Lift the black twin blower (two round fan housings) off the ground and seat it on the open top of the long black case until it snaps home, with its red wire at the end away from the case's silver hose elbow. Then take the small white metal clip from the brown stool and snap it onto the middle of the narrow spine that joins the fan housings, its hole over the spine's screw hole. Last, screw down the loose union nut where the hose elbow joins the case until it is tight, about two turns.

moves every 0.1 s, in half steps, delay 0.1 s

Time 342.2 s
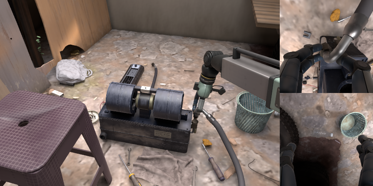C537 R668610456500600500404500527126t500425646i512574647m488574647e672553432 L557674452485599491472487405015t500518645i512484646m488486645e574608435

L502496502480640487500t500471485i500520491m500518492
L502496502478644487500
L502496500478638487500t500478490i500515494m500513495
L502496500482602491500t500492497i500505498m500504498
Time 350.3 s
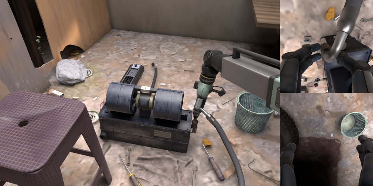C537 R668610456500600500404500527126t500425646i512574647m488574647e672553432 L557674453486599491475487404022t500521646i512482647m488482647e574608435

Lt500477490i500516494m500516494
L500498500500502500500t500465481i500525488m500525488
L502498502493544495500t500464478i500527486m500526487
L502498502487590492500t500465479i500528486m500525488
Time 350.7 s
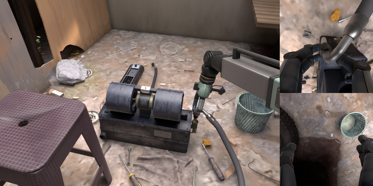C537 R668610456500600500404500527126t500425646i512574647m488574647e672553432 L557674453485599491478488403015t500517645i512484646m488486645e574608435

L502496502482624489500t500467480i500526487m500523489
L502496502480640487500t500467481i500525488m500522490
L502496502478644487500t500468482m500521491
L502498500478640487500t500475488i500519492m500516494
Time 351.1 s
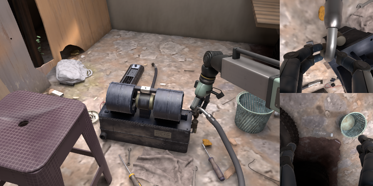C537 R668610456500600500404500527126t500425646i512574647m488574647e672553432 L557674453486599492420484442015t500518645i512484646m488487645e573608435

L504496499483604493500t500491497i500507498m500506498
L504496499489560496500t500501500i500499500m500499500
Lt500503499i500497499m500496500
L502496498498502500500t500504499i500495499m500494500
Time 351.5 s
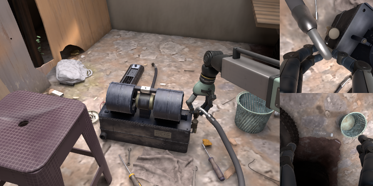C537 R668610456500600500404500527126t500425646i512574647m488574647e672553432 L557674453485599492403484484020t500521645i512482646m488486645e574608435

L500496500505458503500t500505500i500493500m500490501
L500498500512412508500t500505500m500491501
L500498500518376511500t500502501i500497501m500494502
L500498500520362513500t500495501i500505501m500503501
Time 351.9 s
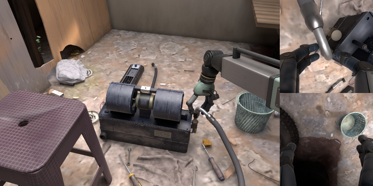C537 R668610456500600500404500527126t500425646i512574647m488574647e672553432 L557674453485599491416483449033t500526645i512476646m488476646e574608435

L500498500520356513500t500497500i500502500m500502500
L500498500520362513500t500484494i500513496m500513496
L500498500516400510500t500495500i500505500m500505500
Lt500502501
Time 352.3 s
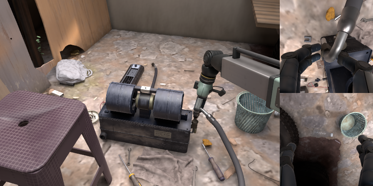C537 R668610456500600500404500527126t500425646i512574647m488574647e672553432 L557674453485598491475487404019t500519644i512483645m488483645e574608435

Lt500492497i500504499m500503499
Lt500476488i500516493m500516493
Lt500464478i500525487m500525487
Lt500465479i500526487
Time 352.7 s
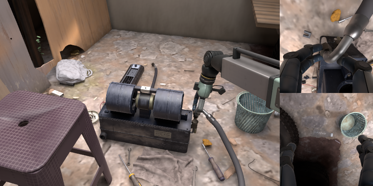C537 R668610456500600500404500527126t500425646i512574647m488574647e672553432 L557674453485599491483489402015t500518644i512485645m488486644e574608435

Lt500464479i500527487m500524489
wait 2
L502496502491544495500
L502496502485590492500
L502496502480626489500
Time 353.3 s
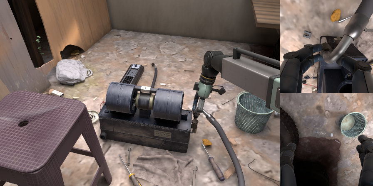C537 R668610456500600500404500527126t500425646i512574647m488574647e672553432 L557674453485599491473488404015t500518644i512485645m488487644e574608435

L502496502478642487500
L502496500478646487500
L502498500478640487500t500472485i500521491m500517493
L504498499482602491500t500490496i500508497m500506498
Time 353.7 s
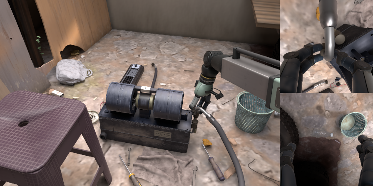C537 R668610456500600500404500527126t500425646i512574647m488574647e672553432 L557674453485599492414483451015t500518644i512484646m488487644e574608434

L504498499489558496500t500501500i500500499m500499500
L504498499494526499500t500503500i500498499m500497500
L502498498498502500500t500504500i500496499m500494500
L500498498505458503500i500497500
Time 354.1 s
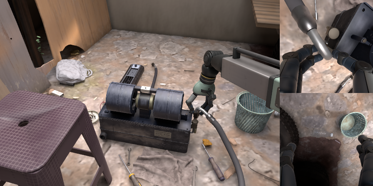C537 R668610456500600500404500527126t500425646i512574647m488574647e672553432 L557674453485599491403484484021t500522645i512483645m488485644e574608435

L500496500512412508500
L500496500518376511500i500497501m500497501
L500496500520362513500t500497501i500502501m500500502
L500498500522356513500t500497501
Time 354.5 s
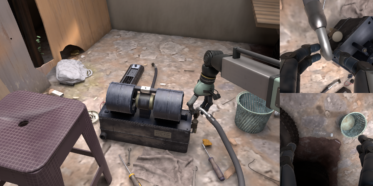C537 R668610456500600500404500527126t500425646i512574647m488574647e672553432 L557674453485598491421483441026t500524645i512479646m488481645e574608435

L500498500520362513500t500497501m500503501
L500498500516400510500t500495500i500504500m500504500
L500498500509444507500t500499500i500499500m500501500
Lt500485494i500510496m500510496
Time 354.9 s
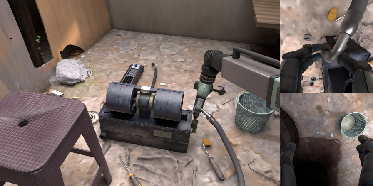C537 R668610456500600500404500527126t500425646i512574647m488574647e672553432 L557674453485599491479488403020t500520646i512483646m488483646e574608435

Lt500472485i500520491m500520491
Lt500465478i500526487m500525487
Lt500466479i500525488m500523488
L502496502498508498500t500465478i500527487m500525487
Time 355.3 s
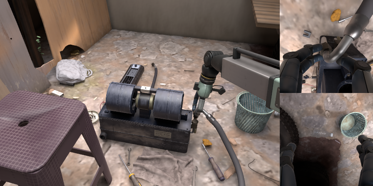C537 R668610456500600500404500527126t500425646i512574647m488574647e672553432 L557674453485598491484489402015t500518644i512485645m488486645e574608435

L502498502495522497500t500464478m500526487
L502498502491544495500
L502498502489568494500
L502496502487586492500
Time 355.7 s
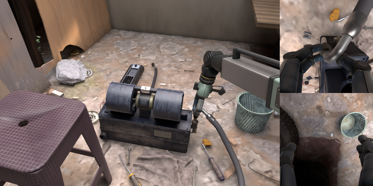C537 R668610456500600500404500527126t500425646i512574647m488574647e672553432 L557674453485599491470487405014t500518644i512485645m488487645e574608435

L502496502484596490500t500465478m500524488
L502496500487586492500
L504498499489562496500t500465479m500523489
L504498499493538497500
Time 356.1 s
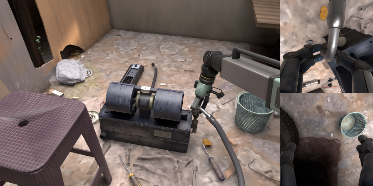C537 R668610456500600500404500527126t500425646i512574647m488574647e672553432 L557674453486599492429484431015t500518644i512485645m488488644e573608435

L504498499494526499500
L504498499494520499500
L504498499494520499500
L504498499496518499500
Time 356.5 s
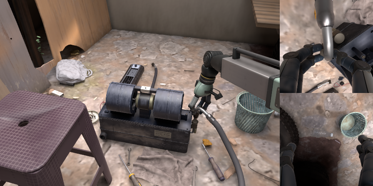C537 R668610456500600500404500527126t500425646i512574647m488574647e672553432 L557674453485599492420483442015t500518644i512484645m488488644e574608435

L504498499496518499500
L504498499496518499500
L504498499494518499500
L504498499494518499500m500522490
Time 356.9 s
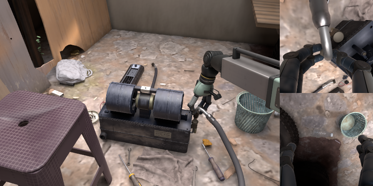C537 R668610456500600500404500527126t500425646i512574647m488574647e672553432 L557674453485599492415483450015t500518644i512484645m488488644e574608435

L504498497496518499500
L504498497495524497500
L504498497493534497500
L504498497491544497500
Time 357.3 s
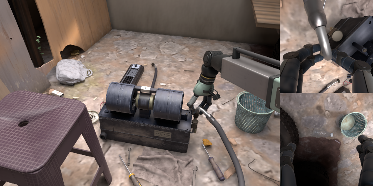C537 R668610456500600500404500527126t500425646i512574647m488574647e672553432 L557674453486599492410484459015t500518644i512484645m488488644e573608435

L504498497489548498500
L504498497491542497500t500467480m500520490
L500498500502490500500
hold
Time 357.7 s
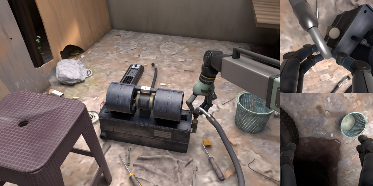C537 R668610456500600500404500527126t500425646i512574647m488574647e672553432 L557674453485599492403484481014t500517644i512483646m488489645e573608435

hold
hold
Lt500468482i500530485m500517492
L504498497t500480490i500519492m500511495
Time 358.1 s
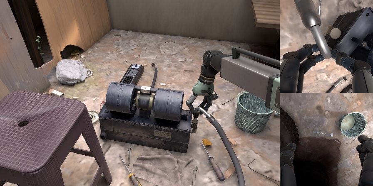C537 R668610456500600500404500527126t500425646i512574647m488574647e672553432 L557674453486599493406484468013t500517644i512483646m488490644e573608435

L503498495496502501500t500496499i500504499m500502499
L505500495t500502500i500498500m500498500
L505500493494500501500t500503500i500496500m500496500
L505500493498486502500t500505500i500494500m500490501
L503498495505452505500t500506500m500488501
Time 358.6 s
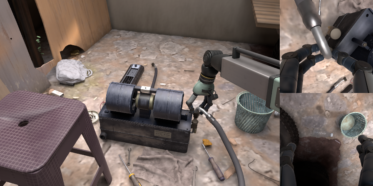C537 R668610456500600500404500527126t500425646i512574647m488574647e672553432 L557674453485599491407483469020t500521644i512480646m488487644e574608435

L502498498512418508500t500507501m500487502
L502498500516394512500t500502501m500493501
L500498500518384511500t500491501i500504500m500506501
L500498500518382511500t500489500i500509500m500511500
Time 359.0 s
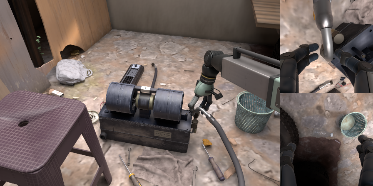C537 R668610456500600500404500527126t500425646i512574647m488574647e672553432 L558674453485598490430482431034t500526645i512476646m488475646e574608435

L500498500516394510500t500494498i500506499m500505499
L500498500511430506500t500483492i500515495m500512495
Lt500471484i500523490m500521490
Lt500467480i500525488m500526488
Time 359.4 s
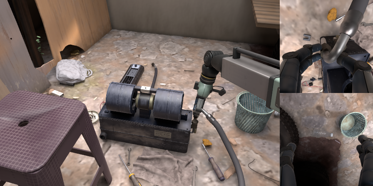C537 R668610456500600500404500527126t500425646i512574647m488574647e672553432 L557674452485598490476487404017t500518644i512485645m488483645e574608435

Lt500466479i500527487m500527487
Lm500527487
L500496500498500502500
hold
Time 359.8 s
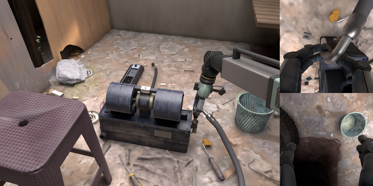C537 R668610456500600500404500527126t500425646i512574647m488574647e672553432 L558674452486599491478488403015t500517644i512485645m488483645e574608435

hold
hold
L500496500496512501500
L500498500496526499500
L500498500493538497500
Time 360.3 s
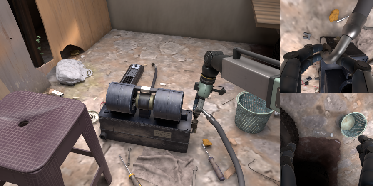C537 R668610456500600500404500527126t500425646i512574647m488574647e672553432 L558674452485598491475487404015t500517644i512486645m488483645e574608435

L500498500493544497500
L498496502491546497500
L498496502491546497500
L498496502491546497500i500522489
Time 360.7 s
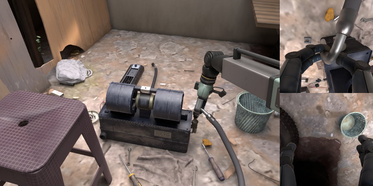C537 R668610456500600500404500527126t500425646i512574647m488574647e672553432 L558674452486599491453485413013t500517644i512489644m488484645e574608435

L496496503491546497500
L497496505493538497500
L500498500502490502500
hold
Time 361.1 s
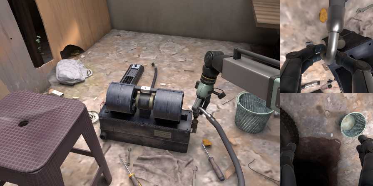C537 R668610456500600500404500527126t500425646i512574647m488574647e672553432 L558674452486598490435483426013t500517644i512490644m488484645e574608434

hold
hold
hold
L500498500500500500500
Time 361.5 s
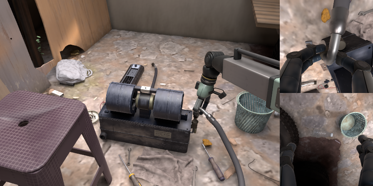C537 R668610456500600500404500527126t500425646i512574647m488574647e672553432 L558675452486599491443485419012t500516643i512491644m488484645e574608434

hold
hold
hold
L500498500500500500500
hold
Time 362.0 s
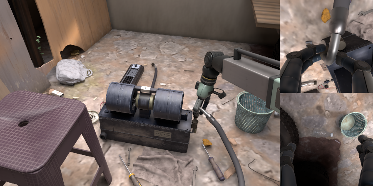C537 R668610456500600500404500527126t500425646i512574647m488574647e672553432 L558675452486599492443485419012t500516643i512491644m488484645e574608434

hold
Lt500467481i500519490m500528487
Lt500473485i500515492m500523490
L498498502498500502500t500489496i500506497m500509497
L498496502496500503500t500501500i500499500m500499500
Lt500503500i500497500m500498500
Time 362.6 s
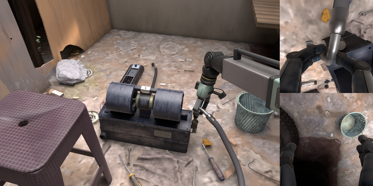C537 R668610456500600500404500527126t500425646i512574647m488574647e672553432 L558674452486599492443485419013t500517644i512491644m488483645e574608434

Lt500504500i500495500m500496500
Lt500508501i500486502m500493501
Lt500509501i500485502m500492501
Lt500505501i500490502m500496501
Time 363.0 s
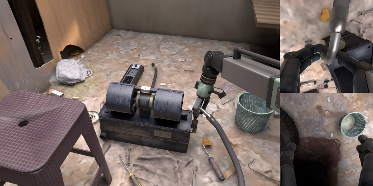C537 R668610456500600500404500527126t500425646i512574647m488574647e672553432 L558674452486599490443484419027t500524644i512482645m488477646e574608435

hold
L498498502
hold
L495496505
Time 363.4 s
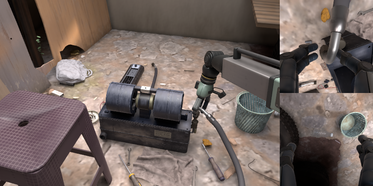C537 R668610456500600500404500527126t500425646i512574647m488574647e672553432 L558674452486598490443484419035t500527645i512475646m488474646e574608435

L495494505
L495492505500506500500
L499490504498514500500
L500484502496526499500
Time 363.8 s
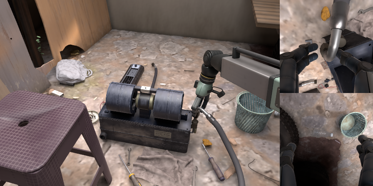C537 R668610456500600500404500527126t500425646i512574647m488574647e672553432 L557674453485598491441484421035t500527645i512475646m488474646e574607435

L503478504496532499500
L505466503496530499500
L507456505496522499500
L509440505
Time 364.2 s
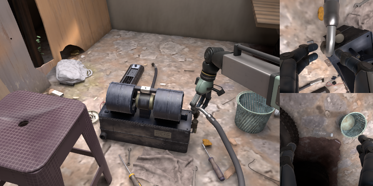C537 R668610456500600500404500527126t500425646i512574647m488574647e672553432 L558669453485598490429482432035t500527645i512475646m488474646e574604436

L512428508t500505500i500494500m500495500
L517410507t500509500i500491500m500491500
L524396508
L528382508
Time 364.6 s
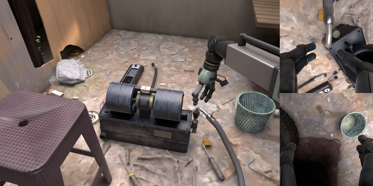C537 R668610456500600500404500527126t500425646i512574647m488574647e672553432 L560656455485598490427482434049t500534645i512468647m488468646e577593437

L532376509
L534374509
L534374509
L532372509
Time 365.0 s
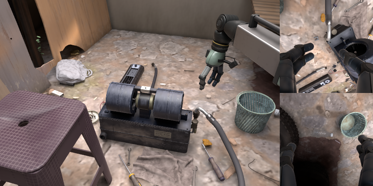C537 R668610456500600500404500527126t500425646i512574647m488574647e672553432 L565636456485598490428482433053t500536645i512466646m488466646e581576438

L532374509
L528392508
L523416506
L513448504
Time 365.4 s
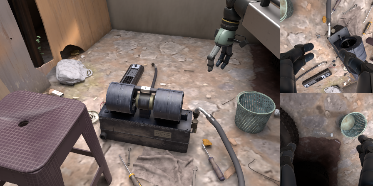C537 R668610456500600500404500527126t500425646i512574647m488574647e672553432 L570618457485598490428482433053t500536645i512466646m488466646e585561439

hold
hold
L502496500
hold
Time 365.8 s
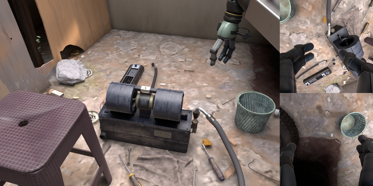C537 R668610456500600500404500527126t500425646i512574647m488574647e672553432 L571615458485598490428482433053t500536645i512466646m488466646e585558440

hold
hold
hold
hold
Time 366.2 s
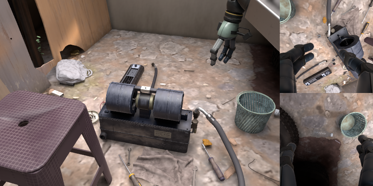C537 R668610456500600500404500527126t500425646i512574647m488574647e672553432 L571615458485598490428482433053t500536645i512466646m488466646e586558440

hold
hold
hold
hold
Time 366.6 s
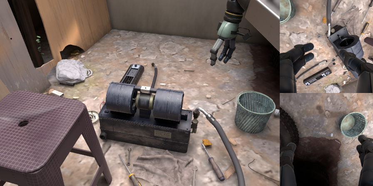C537 R668610456500600500404500527126t500425646i512574647m488574647e672553432 L571615458485598490428482433053t500536645i512466646m488466646e586558440

done
